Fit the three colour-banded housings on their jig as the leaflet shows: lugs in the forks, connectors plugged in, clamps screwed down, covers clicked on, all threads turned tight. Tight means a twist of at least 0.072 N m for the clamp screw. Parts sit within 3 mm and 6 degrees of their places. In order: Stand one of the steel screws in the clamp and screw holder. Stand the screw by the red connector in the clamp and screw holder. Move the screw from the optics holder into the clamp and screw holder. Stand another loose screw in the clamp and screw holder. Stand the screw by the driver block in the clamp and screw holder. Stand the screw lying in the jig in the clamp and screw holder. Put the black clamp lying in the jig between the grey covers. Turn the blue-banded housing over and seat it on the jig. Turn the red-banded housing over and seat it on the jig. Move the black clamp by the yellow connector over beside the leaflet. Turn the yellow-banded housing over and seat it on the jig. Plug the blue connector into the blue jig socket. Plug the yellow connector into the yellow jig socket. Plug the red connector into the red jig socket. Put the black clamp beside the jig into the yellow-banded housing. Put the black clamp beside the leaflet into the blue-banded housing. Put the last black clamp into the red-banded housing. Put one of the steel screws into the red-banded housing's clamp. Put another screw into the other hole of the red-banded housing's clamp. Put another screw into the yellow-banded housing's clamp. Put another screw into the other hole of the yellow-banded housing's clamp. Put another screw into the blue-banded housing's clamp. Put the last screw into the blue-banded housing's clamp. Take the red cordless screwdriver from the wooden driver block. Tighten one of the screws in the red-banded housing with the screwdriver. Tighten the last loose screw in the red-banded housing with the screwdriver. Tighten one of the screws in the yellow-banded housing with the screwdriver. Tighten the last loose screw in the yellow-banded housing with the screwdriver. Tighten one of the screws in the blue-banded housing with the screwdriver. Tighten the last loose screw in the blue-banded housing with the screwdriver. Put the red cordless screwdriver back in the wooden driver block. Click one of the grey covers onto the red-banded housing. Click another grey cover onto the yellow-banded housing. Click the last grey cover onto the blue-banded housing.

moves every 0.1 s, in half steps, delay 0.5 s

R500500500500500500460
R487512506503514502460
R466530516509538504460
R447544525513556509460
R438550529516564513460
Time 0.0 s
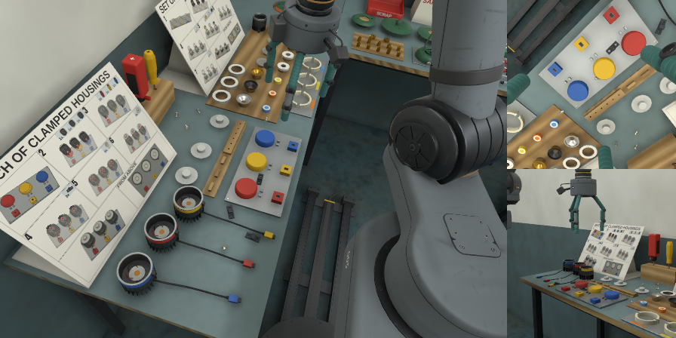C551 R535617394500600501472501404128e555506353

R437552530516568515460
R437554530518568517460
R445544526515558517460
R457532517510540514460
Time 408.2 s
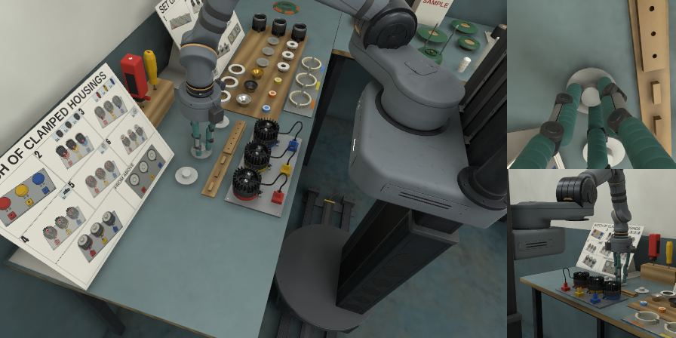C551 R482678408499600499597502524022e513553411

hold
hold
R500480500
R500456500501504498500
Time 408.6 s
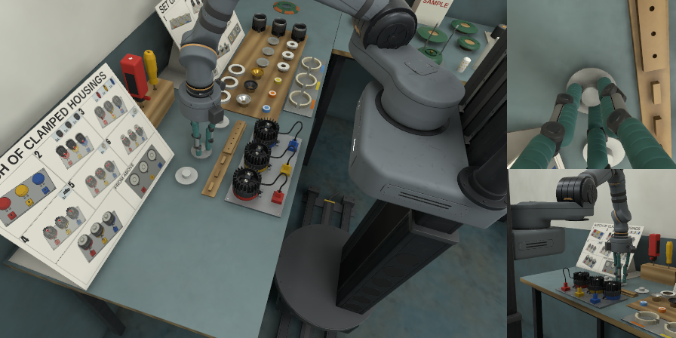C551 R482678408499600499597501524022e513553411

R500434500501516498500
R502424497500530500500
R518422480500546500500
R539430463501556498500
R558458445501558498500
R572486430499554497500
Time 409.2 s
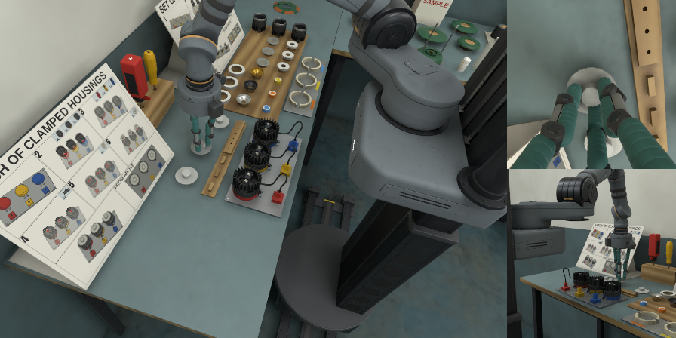C551 R482669408499600500598501519022e516547411

R578500425499552497500
R578500425498550499500
R577500426498550499500
R572502430498548499500e539494456
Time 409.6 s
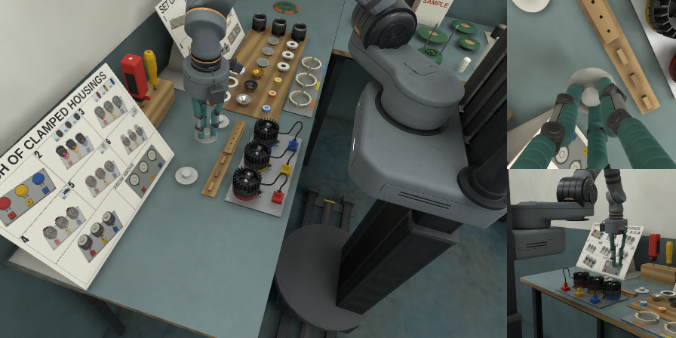C551 R490655401498600500598502481022e526534407

R554516447498542499500e523506462
R535526468499534497500e504516472
R514520485497520498500e496512488
R503508495e498506499
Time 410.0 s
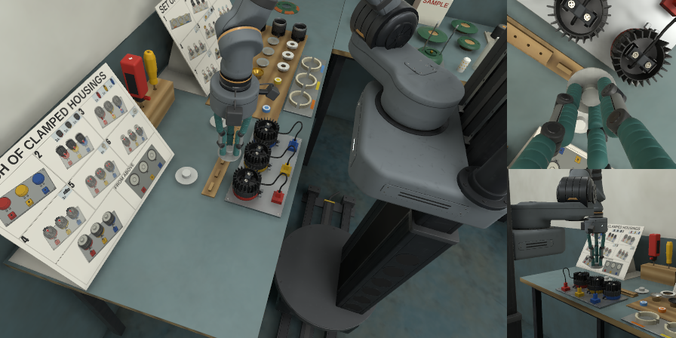C551 R504655387498600501586502449022e532531399

Re501504503
R500500500500500500500
hold
hold
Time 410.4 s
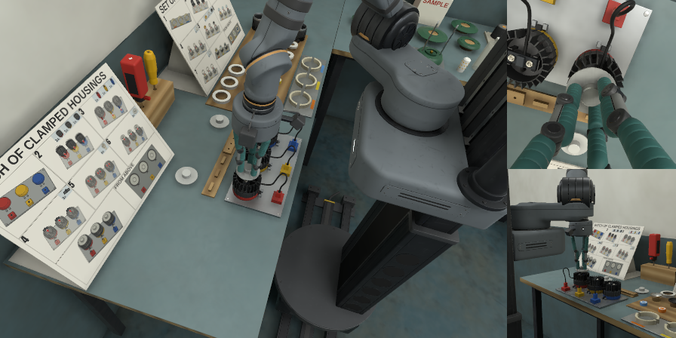C551 R515659377499600501568501426022e537532390

R498508499
R499514497
R499512497
R498508499
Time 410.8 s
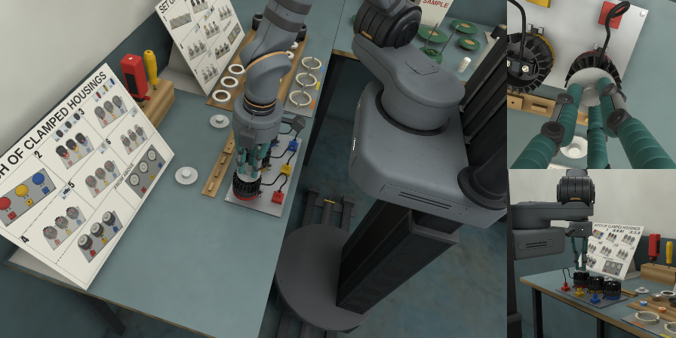C551 R515659376499600500567501426022e537532391

R498508499
R500508500
R500506500
hold
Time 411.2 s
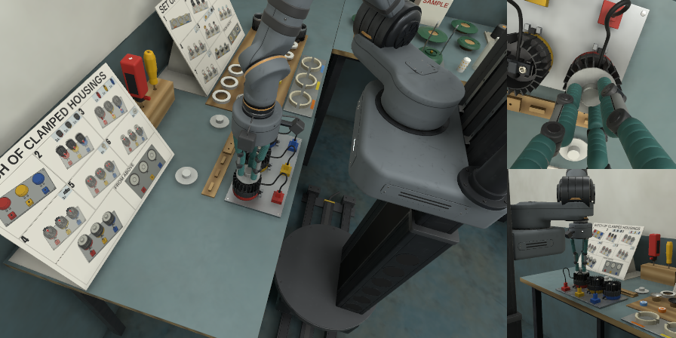C551 R515661376499600500567501426022e536533390

hold
hold
hold
R500502500
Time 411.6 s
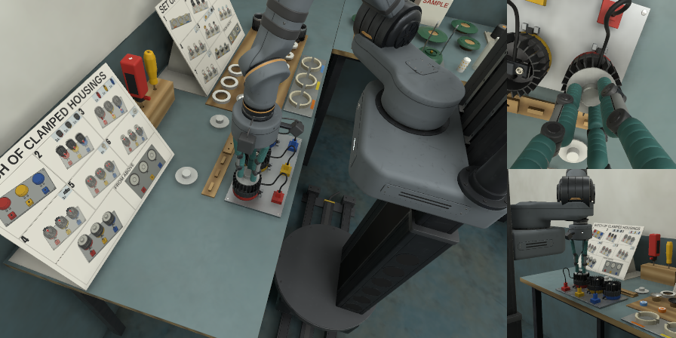C551 R514662376499600500567501426022e536535389

R500500500500500500511
hold
R500500500
hold
R500496500
R500478500
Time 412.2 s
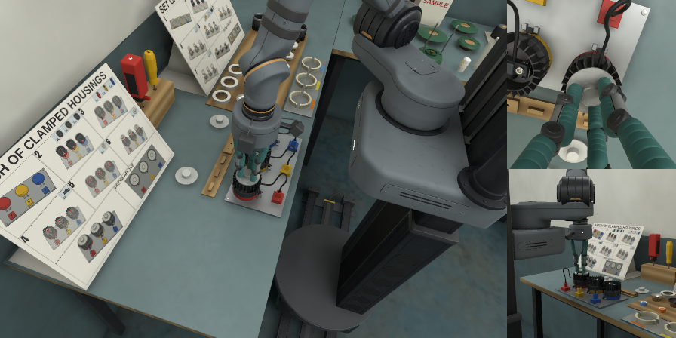C551 R514662376499600500567501426023e536534389

R494458501500504500500
R472456506500520500500
R447468511501534498503
R424484514501542498500
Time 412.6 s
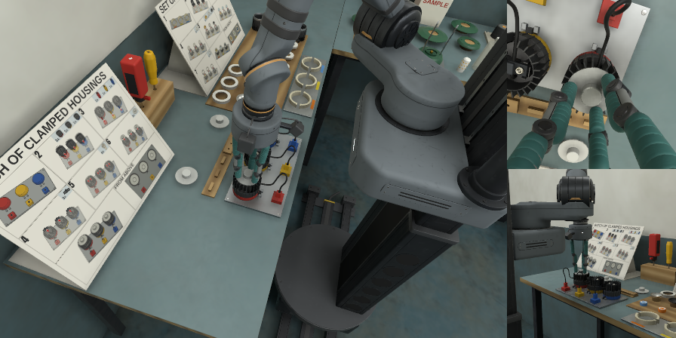C551 R514662376499600500567501426033e536534389

R410496517500544500500
R404502518500546500500
R406504519499546502500
R410516517501550503500
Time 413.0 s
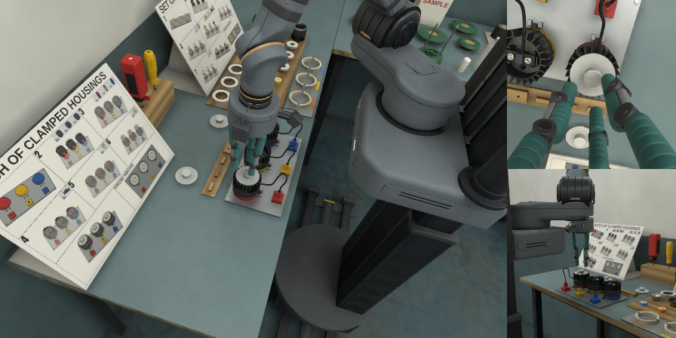C551 R509653377499600500557501418034e537530393

R415532516501554503500
R432556513501556503500
R456572509501554503500
R478568505501542503500
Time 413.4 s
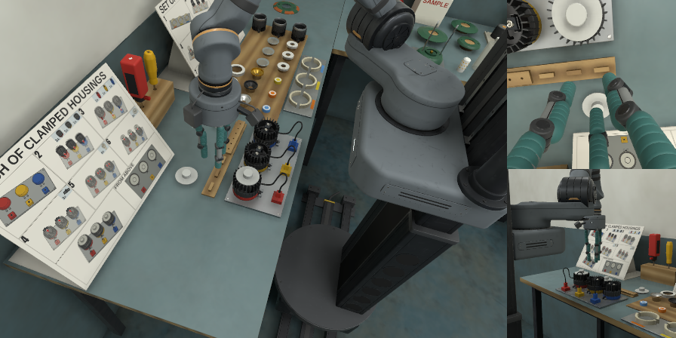C551 R489653381500600500526500403036e525535396

R492552502501528503500
R500528500
R501510498499504502500
hold
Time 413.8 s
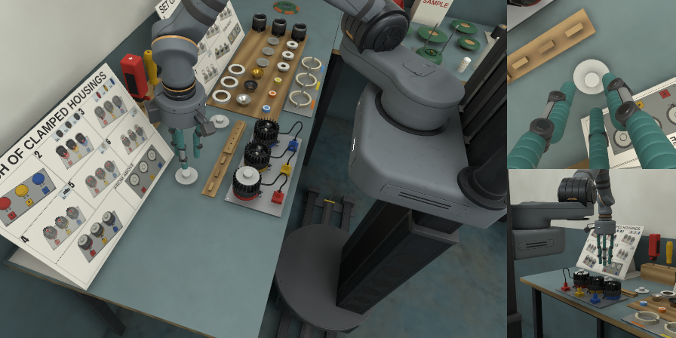C551 R474664384500600500485500401036e512547396

hold
R506514502502498501500
R511526505
R509530504
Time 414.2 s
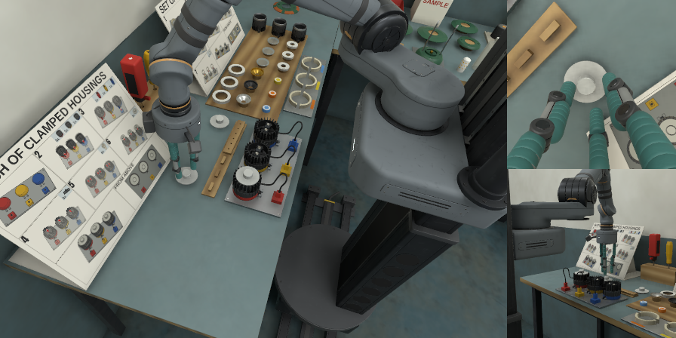C551 R473671385500600500472500404036e509552395

R505526503
R500514500
R500504500500500500477
R500502500
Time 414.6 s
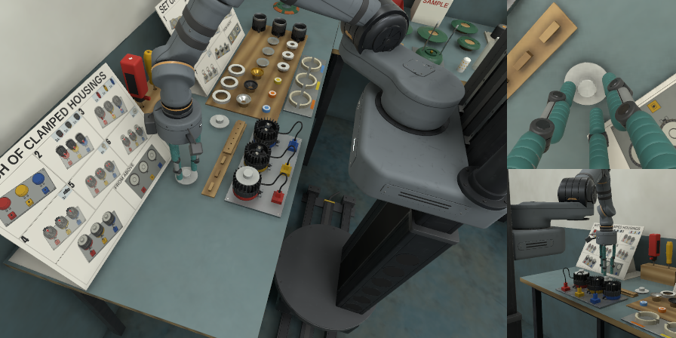C551 R474674385499600500472500404036e509553395

R500504500
hold
hold
hold
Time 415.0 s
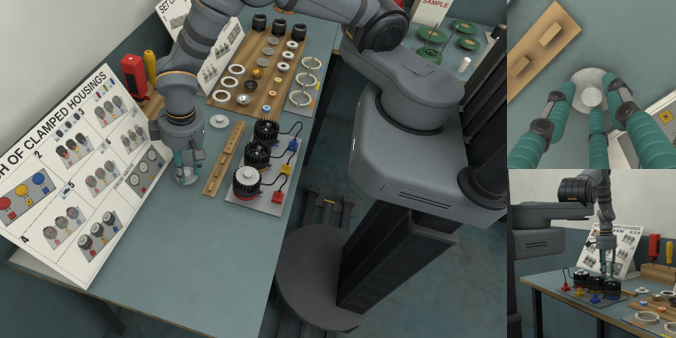C551 R475677385499600500472500404036e508556395

hold
hold
hold
hold
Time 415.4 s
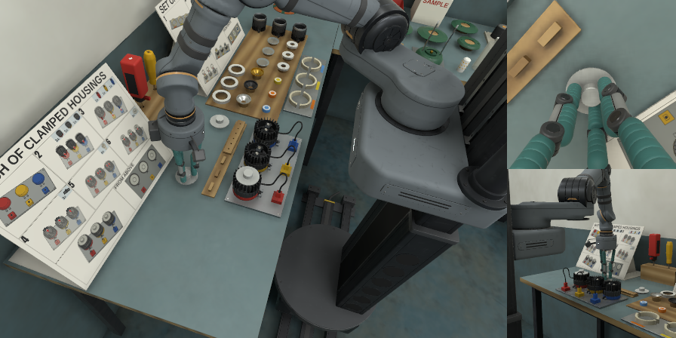C551 R475678385499600500472500404022e508556394

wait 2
R500478500e517486507
R500452500499502502500e521470509
R502430501500516500500e523454508
R506422502501532498500
R529424510499548497500
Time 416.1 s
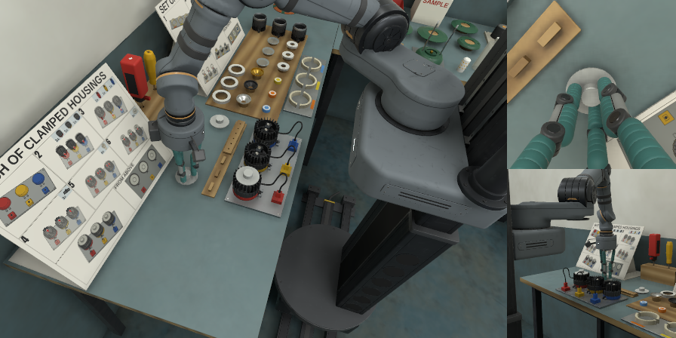C551 R475678385499600500472500404022e508556394

R557434519498558499500
R587460528500558500500
R603486532501552498500
R608500533499550497500
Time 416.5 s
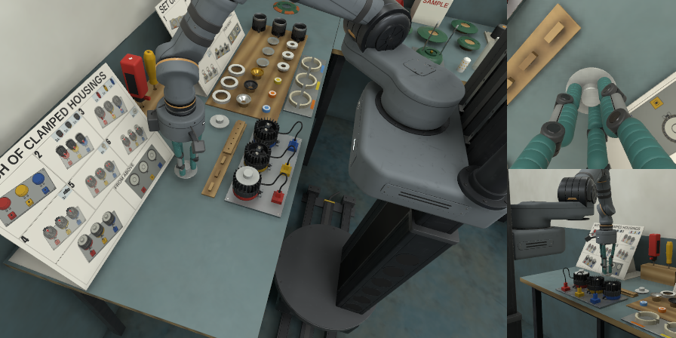C551 R475666385498600500464499407022e514547396

R607502534499550497500
R607500534499550497500
R602502531499548497500
R577514525499542497500
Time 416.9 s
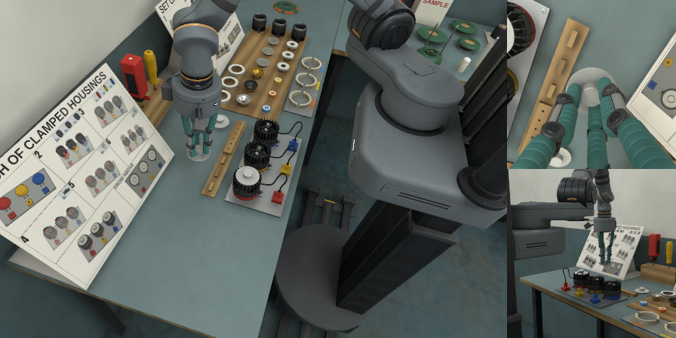C551 R489655390498600500430498428022e528535401

R548526515501534496500
R520520506501520496500
hold
R500500500
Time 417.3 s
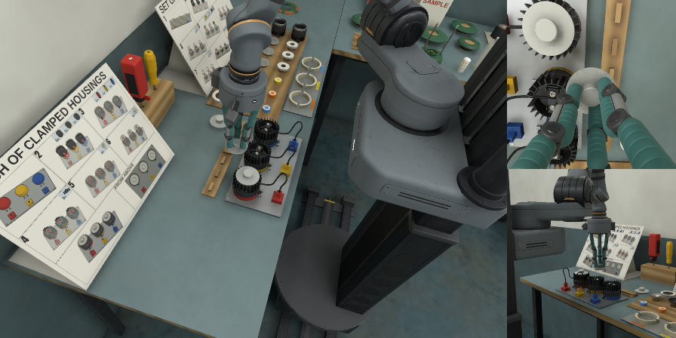C551 R509655396498600500411498455022e539530405

hold
R500502500
R500508500
R501514498
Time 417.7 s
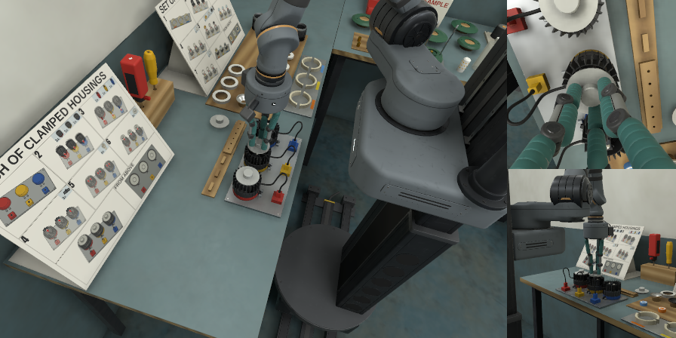C551 R521659399500600500402500478022e543531406

R501512498
R501510498
R500508500
R500508500
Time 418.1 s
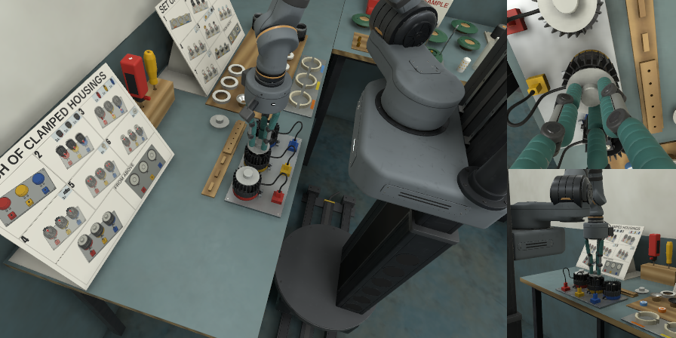C551 R521659399500600500402500478022e542531406

hold
hold
hold
hold
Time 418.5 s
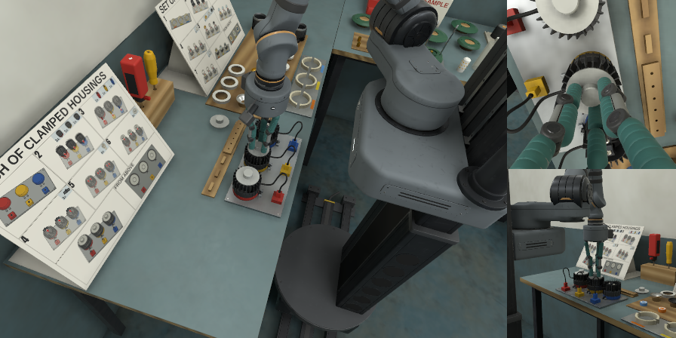C551 R521662399500600500402500478022e541533405

hold
R500502500
R500500500500500500511
hold
hold
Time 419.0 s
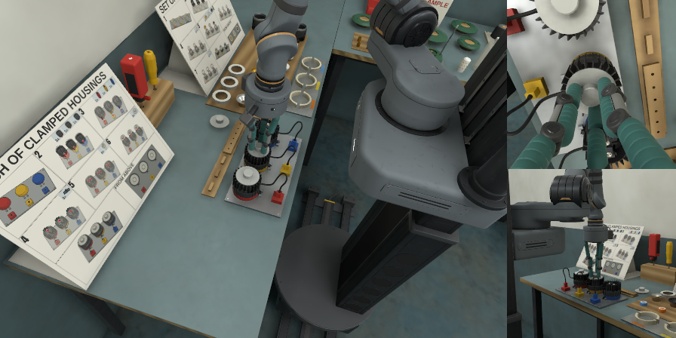C551 R521662399500600500402500478022e541533405

hold
R500494500
R500474500500502500500
R497454505500508500500
R480456527500522500500
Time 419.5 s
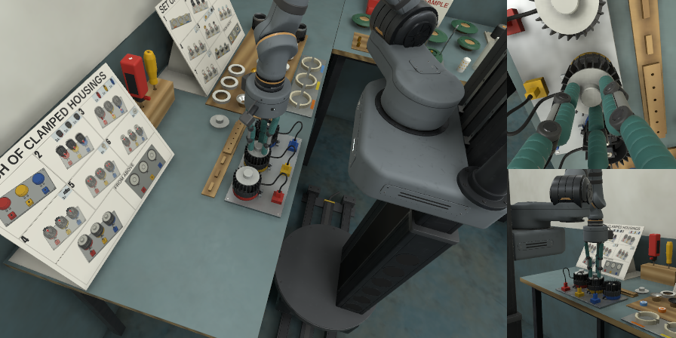C551 R521662399500600500402500478033e541533405

R461472556500536500503
R446488575500542500500
R439496582500544500500
R438500586500544500500e476524554
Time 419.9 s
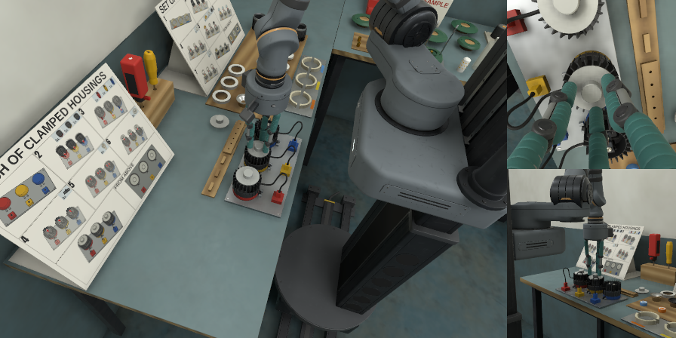C551 R521657400499600500402499481033e544529407

R438502586502544501500
R441512586502548501500
R440526580502550501500
R450552565503554502500
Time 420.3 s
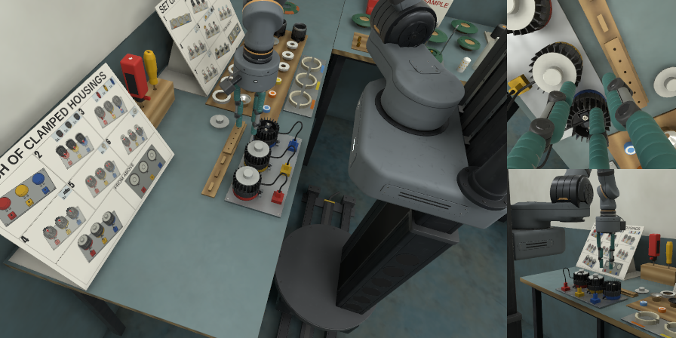C551 R512653412500600500400500506036e544528414

R466572545503554502500
R484572525503542502500
R493558510502528504500
R497534501501514503500
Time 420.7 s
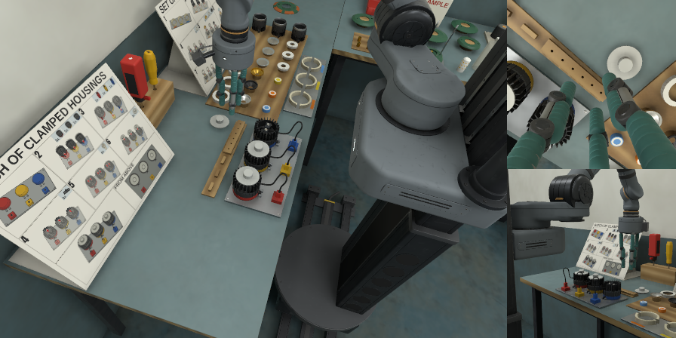C551 R498655433500600499411501545036e535536428

hold
hold
hold
R502514501502500501500
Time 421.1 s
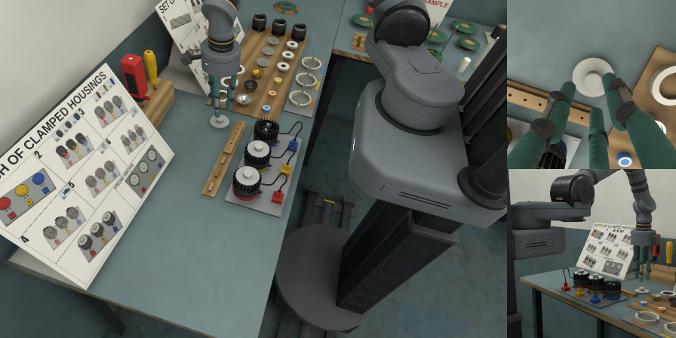C551 R493670440500600500429500571036e526547433

R501528503
R502530501
R500524500
R500514500
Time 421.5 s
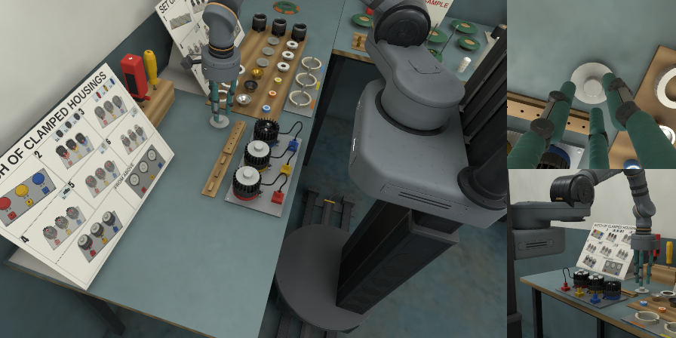C551 R493671439499600500431500572036e526548433

R498504499500500500477
R500502500
hold
R500502500
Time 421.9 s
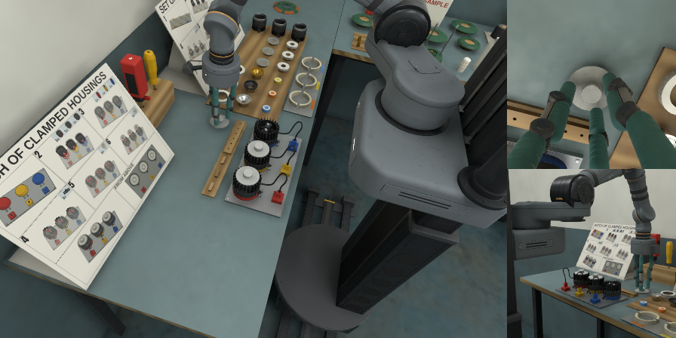C551 R493677440499600500431499572036e524553433

R500502500
hold
hold
hold
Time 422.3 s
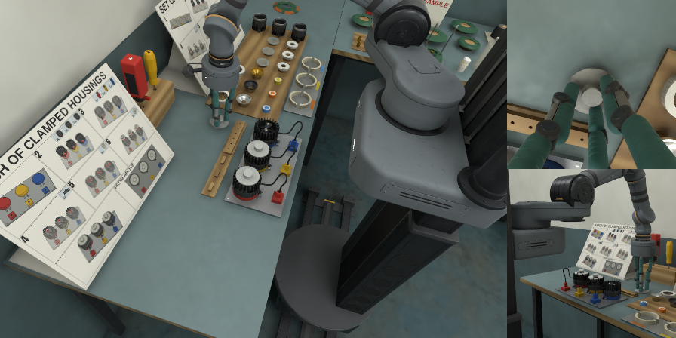C551 R493678440499600500431499572023e523553433

hold
hold
hold
hold
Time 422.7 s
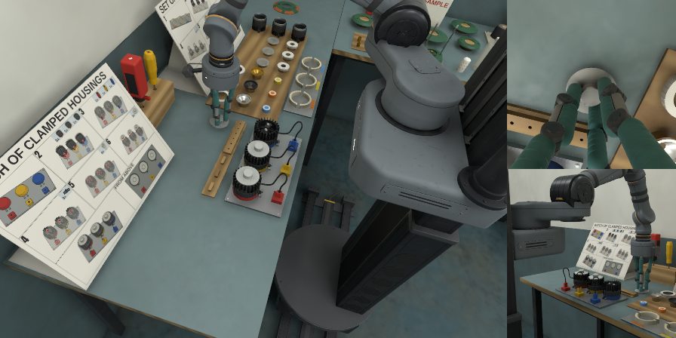C551 R493678440499600500431499572022e523553433

R500482500
R500460500
R500442500
R504434498
R514426493e540446490
R529426485501502498500e553446485
R556448472
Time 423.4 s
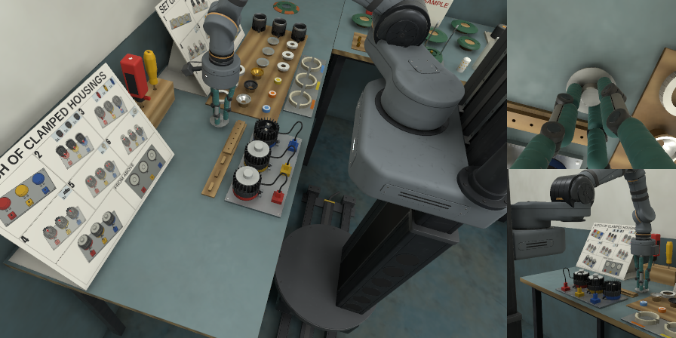C551 R493673440499600500431499572022e525550433

R579478463
R588496457498502499500
R588500457
R590500458
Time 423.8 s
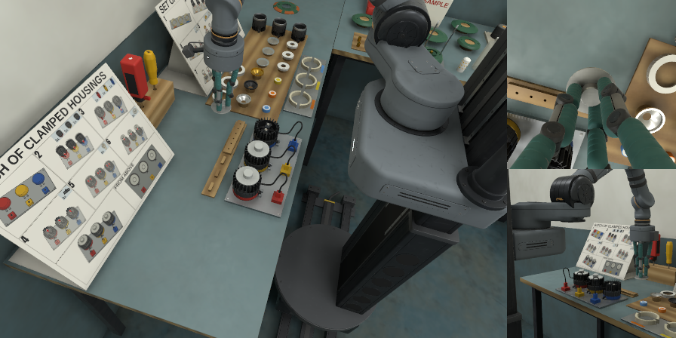C551 R496658438498600501431498573022e534538431

R583502461499502497500
R560514470
R535526483
R516520494
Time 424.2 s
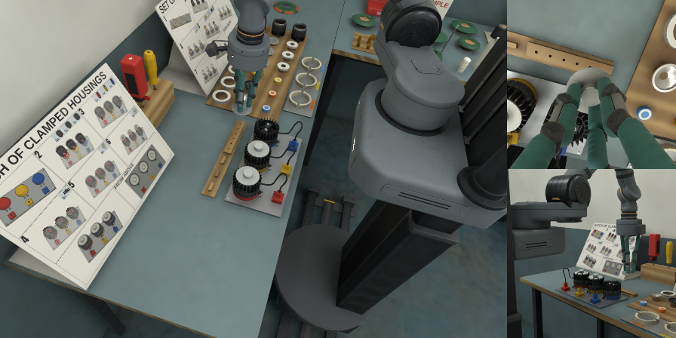C551 R514655429498600501432498573022e546531426

R503508499
R500500500
hold
R500500500
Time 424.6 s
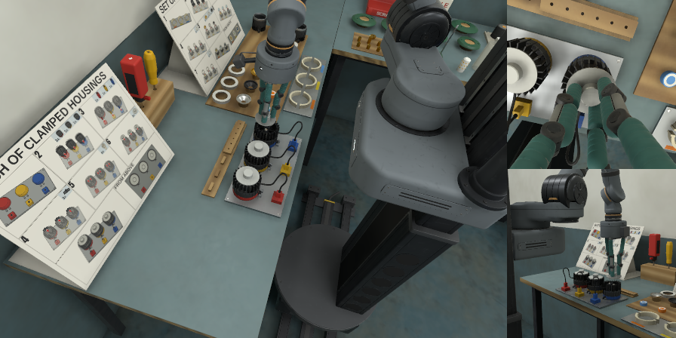C551 R528658423499600501433498574022e550529422

R500508500
R501514498
R499514497
R498510499
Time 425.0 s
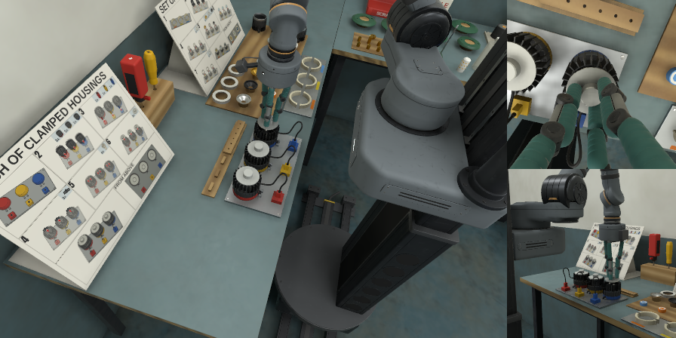C551 R528659423499600501433499574022e550530422

R500508500
R500506500
R500506500
hold
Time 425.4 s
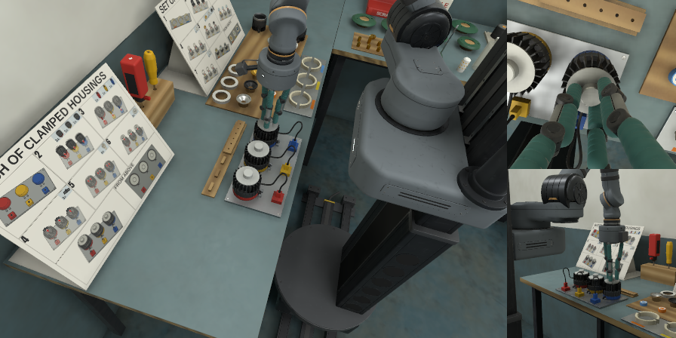C551 R528661422499600501433499574022e548531422

hold
hold
hold
R500502500
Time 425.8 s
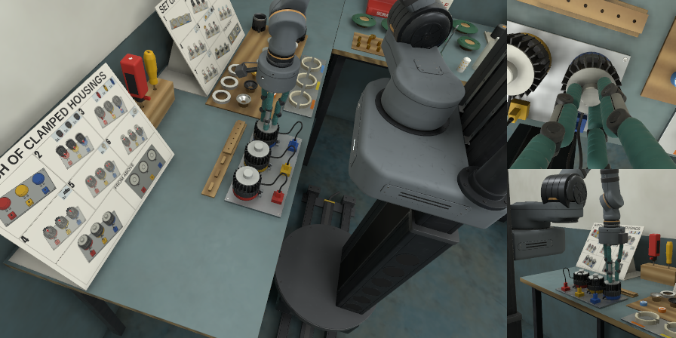C551 R528662422499600501433499574022e547532422

R500500500500500500511
hold
hold
hold
R500496500
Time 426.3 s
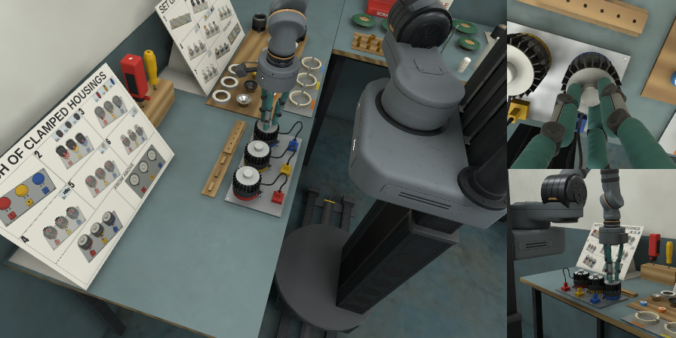C551 R528662422499600501433499574022e547532422

R501478498
R504456498500500500527
R511438498
R520428494
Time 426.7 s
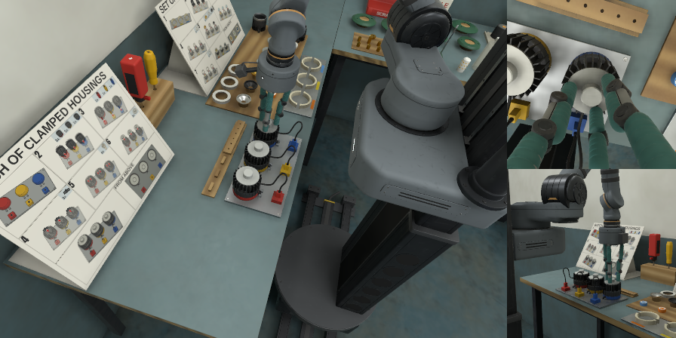C551 R528662422499600501433499574033e547532422

R526422493
R526422493
R520434494
R516454494
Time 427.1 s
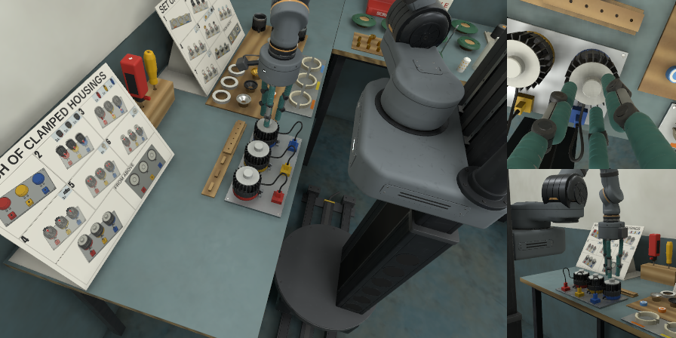C551 R529653422499600501433499574038e554526421

R509476497
hold
hold
hold
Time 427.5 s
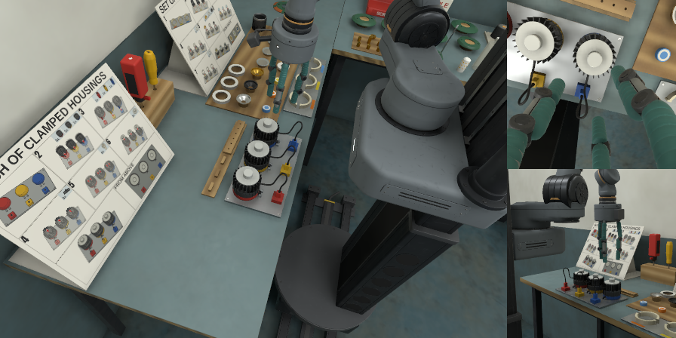C551 R534638421498600501433498574060e567518421

hold
hold
hold
hold
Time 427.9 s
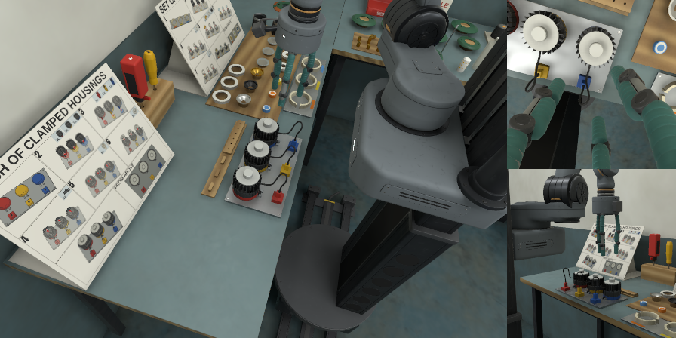C551 R535634420499600501433499574060e574515421

hold
hold
hold
hold
